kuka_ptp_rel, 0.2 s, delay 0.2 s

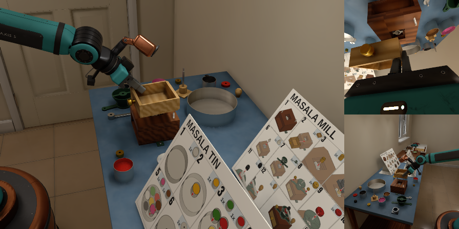R joints 18 -10 118 17 32 -24, 662 -158 176, 66 -5 -75, 8 100 0, 5. Camera 364 -1056 747, 34 74 -58, 91 -41 1

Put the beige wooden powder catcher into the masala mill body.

PTP_REL {A1 -1.77, A2 -4.45, A3 4.17, A4 -3.08, A5 -0.18, A6 4.46}
GRIP(0.0)
